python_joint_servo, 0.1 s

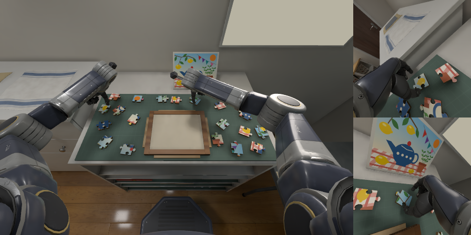R joints 14 72 -87 63 34 -79 86, 647 -109 51, 2 -2 -100, 86 -52 3, 32, tips 15 14 124, 16 80 125, 6 44 74, -10 40 66, -21 39 60. L joints 40 71 -83 64 32 -97 102, 592 386 67, 1 3 -100, -16 -99 -3, 33, tips 15 -14 125, 15 -79 125, 6 -44 74, -10 -40 66, -22 -39 60. Torso joints 614. Base. Head 0 54. Camera 109 1 605, 58 0 -81, 0 -100 0
right.servo_j([0.243, 1.262, -1.525, 1.091, 0.596, -1.386, 1.497])
right.gripper.move(0.032)
right.move_thumb(0.015, 0.014, 0.124)
right.move_index(0.016, 0.080, 0.125)
right.move_middle(0.006, 0.044, 0.074)
right.move_ring(-0.010, 0.040, 0.066)
right.move_little(-0.021, 0.039, 0.060)
left.servo_j([0.696, 1.243, -1.440, 1.122, 0.562, -1.695, 1.784])
left.gripper.move(0.033)
left.move_thumb(0.015, -0.014, 0.125)
left.move_index(0.015, -0.079, 0.125)
left.move_middle(0.006, -0.044, 0.074)
left.move_ring(-0.010, -0.040, 0.066)
left.move_little(-0.022, -0.039, 0.060)
torso.move(0.614)
base.move(0.000, 0.000, 0.000)
head.move(-0.002, 0.943)

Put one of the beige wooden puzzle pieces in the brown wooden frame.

right.servo_j([0.239, 1.256, -1.528, 1.082, 0.594, -1.377, 1.500])
right.move_middle(0.006, 0.044, 0.075)
left.servo_j([0.650, 1.226, -1.421, 1.033, 0.553, -1.709, 1.842])
left.move_little(-0.022, -0.039, 0.059)
torso.move(0.615)
